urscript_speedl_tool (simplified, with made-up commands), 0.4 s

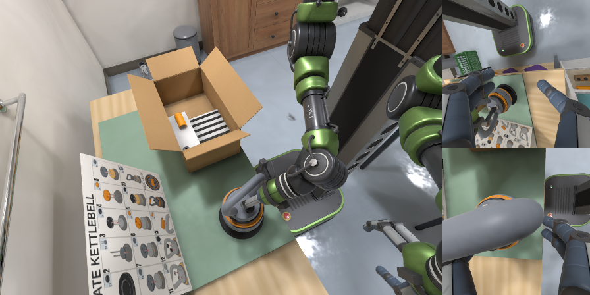R 82 615 232, -22 94 25, 88 8 47, 86, tips 0 -54 145, 12 49 147, -12 49 146. L 307 512 70, -3 90 43, 6 43 -90, 70, tips 0 44 145, 12 -43 147, -12 -43 147. Base. Camera 776, -4 83 55, 100 5 0

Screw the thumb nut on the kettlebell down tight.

right: speedl(in_tool([0.004, 0.025, -0.002, -0.01, -0.03, 0.00]), a=5)
right: rq_move(120)
right: set_thumb([0.000, 0.007, 0.001])
right: set_index([0.000, 0.000, 0.000])
right: set_middle([0.000, 0.000, 0.000])
left: speedl(in_tool([0.000, -0.001, 0.000, 0.00, 0.00, 0.00]), a=5)
left: rq_move(113)
left: set_thumb([0.000, 0.000, 0.000])
left: set_index([0.000, 0.000, 0.000])
left: set_middle([0.000, 0.000, 0.000])
set_base([0.000, 0.000, 0.000])
